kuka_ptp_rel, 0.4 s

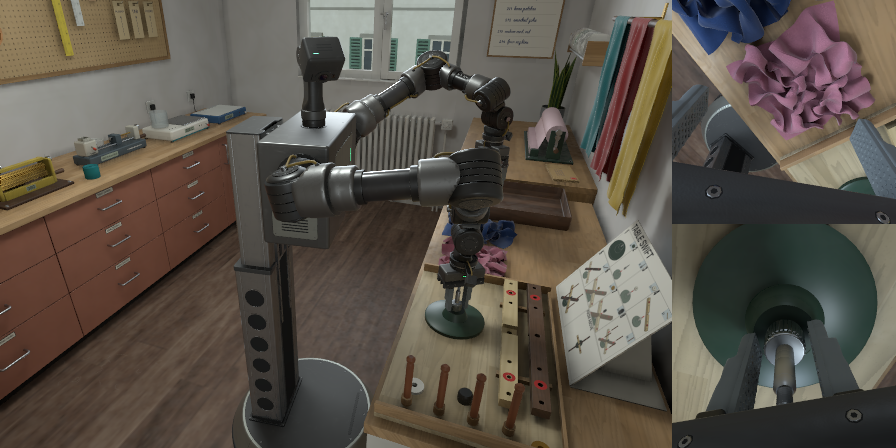R joints 104 7 -128 107 -52 3 -107, 467 -94 67, 0 0 -100, -92 -40 0, 37. L joints 127 36 -129 94 -72 27 0, 551 349 272, 0 0 -100, 61 -79 0, 110. Torso joints 736. Base. Camera 353 -1089 789, -19 87 -45, 98 22 0

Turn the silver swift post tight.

R: PTP_REL {A1 -0.14, A2 0.09, A3 0.11, A4 -0.05, A5 -0.15, A6 -0.05, A7 -0.82}
R: GRIP(0.0)
L: PTP_REL {A1 -0.03, A2 -0.07, A3 -0.01, A4 -0.08, A5 0.00, A6 0.03, A7 -0.01}
